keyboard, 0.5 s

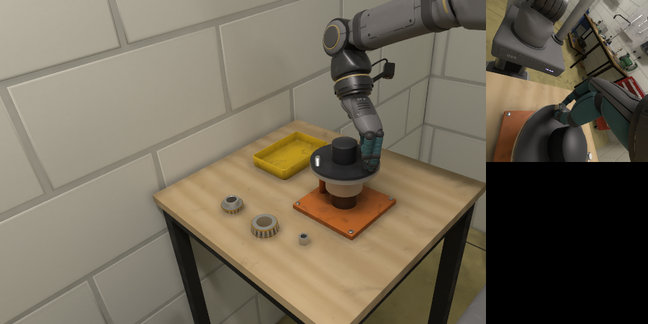R 176 377 592, 1 100 0, 4 0 -100, 8, tips 14 25 104, 13 53 106, 5 38 53. Base. Camera 504, -6 51 86, 99 12 0

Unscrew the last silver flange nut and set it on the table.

> d1 w2 e60 z5 thumb 0 -2 0 index 0 4 0 middle 0 0 1
